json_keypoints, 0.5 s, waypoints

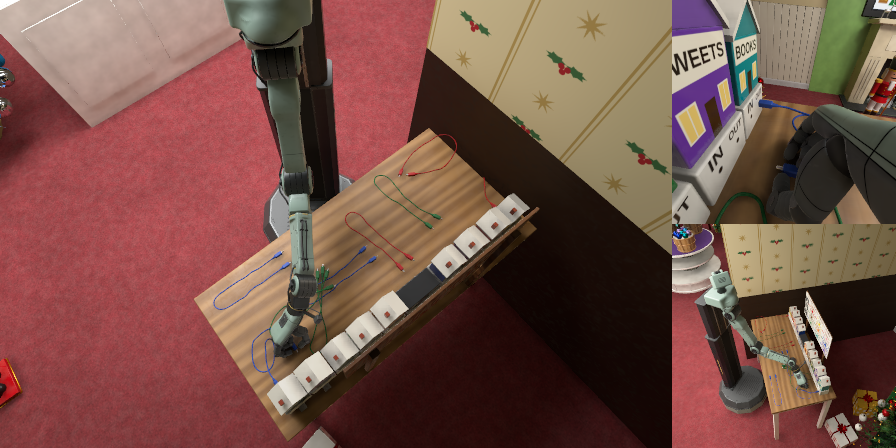R 765 -12 0, 42 24 -87, 49 -87 0, 12, tips 22 34 128, 23 78 131, 7 52 90, -13 48 80. Base. Camera 920 181 1485, -38 -3 -92, 1 100 -4
{"arm": {"points": [713.7, -40.8, 105.3, 756.8, 1.7, 0.5, 772.4, -26.0, 0.5], "thumb": [22.4, 34.4, 128.4], "index": [23.2, 78.3, 130.5], "middle": [7.4, 52.5, 89.7], "ring": [-13.3, 48.3, 80.1]}, "base": [0.0, 0.0, 0.000]}

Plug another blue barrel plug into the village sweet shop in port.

{"arm": {"points": [702.3, -48.5, 103.4, 746.2, -6.6, -1.3, 760.8, -33.0, -1.3], "thumb": [22.4, 35.2, 128.7], "index": [23.6, 77.1, 130.8], "middle": [7.7, 52.4, 89.3], "ring": [-13.3, 48.3, 79.8]}, "base": [0.2, 0.0, 0.001]}
